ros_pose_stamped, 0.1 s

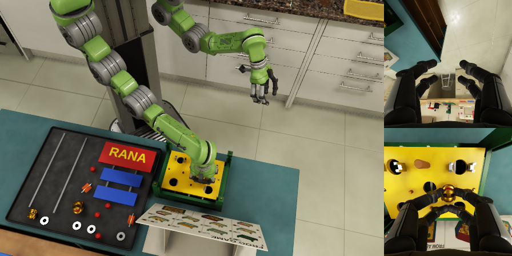R 628 -36 94, -4 6 -100, 69 72 1, 14, tips 19 -14 144, 18 17 145, -18 5 141, -18 -5 141. L 528 322 250, 42 11 -90, -37 93 -6, 43, tips 18 30 146, 18 -29 146, -18 -30 146, -18 29 146. Base. Camera 1051 -351 1363, -43 27 -86, 53 85 0
right_pose: {position: {x: 0.6281, y: -0.0365, z: 0.0935}, orientation: {x: -0.371, y: -0.928, z: -0.019, w: 0.030}}
right_gripper: {position: 0.0142}
right_thumb: {thumb_x: 0.0188, thumb_y: -0.0136, thumb_z: 0.1442}
right_index: {index_x: 0.0184, index_y: 0.0166, index_z: 0.1450}
right_middle: {middle_x: -0.0184, middle_y: 0.0052, middle_z: 0.1415}
right_ring: {ring_x: -0.0184, ring_y: -0.0048, ring_z: 0.1412}
left_pose: {position: {x: 0.5281, y: 0.3218, z: 0.2499}, orientation: {x: -0.191, y: 0.956, z: 0.013, w: 0.220}}
left_gripper: {position: 0.0432}
left_thumb: {thumb_x: 0.0184, thumb_y: 0.0298, thumb_z: 0.1464}
left_index: {index_x: 0.0184, index_y: -0.0294, index_z: 0.1464}
left_middle: {middle_x: -0.0184, middle_y: -0.0295, middle_z: 0.1464}
left_ring: {ring_x: -0.0184, ring_y: 0.0293, ring_z: 0.1461}
base: {forward: 0.0000, left: 0.0000, turn_left: 0.000}

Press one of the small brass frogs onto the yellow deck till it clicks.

right_pose: {position: {x: 0.6279, y: -0.0359, z: 0.0951}, orientation: {x: -0.369, y: -0.929, z: -0.018, w: 0.031}}
right_gripper: {position: 0.0153}
right_thumb: {thumb_x: 0.0186, thumb_y: -0.0141, thumb_z: 0.1439}
right_index: {index_x: 0.0184, index_y: 0.0176, index_z: 0.1450}
right_middle: {middle_x: -0.0184, middle_y: 0.0063, middle_z: 0.1416}
right_ring: {ring_x: -0.0184, ring_y: -0.0058, ring_z: 0.1412}
left_pose: {position: {x: 0.5278, y: 0.3217, z: 0.2499}, orientation: {x: -0.191, y: 0.956, z: 0.013, w: 0.220}}
left_gripper: {position: 0.0430}
left_thumb: {thumb_x: 0.0184, thumb_y: 0.0290, thumb_z: 0.1463}
left_index: {index_x: 0.0184, index_y: -0.0295, index_z: 0.1464}
left_middle: {middle_x: -0.0184, middle_y: -0.0297, middle_z: 0.1464}
left_ring: {ring_x: -0.0184, ring_y: 0.0294, ring_z: 0.1461}
